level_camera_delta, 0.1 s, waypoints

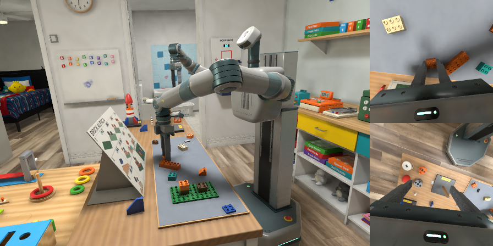R -68 174 1625, 0 100 0, 34 0 -94, 128. L -110 435 976, 0 100 0, 44 0 -90, 30. Base. Camera 1224, -1 27 96, 100 5 0

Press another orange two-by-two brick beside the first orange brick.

R500500500500500500500 L510470490500500500490 B500500500
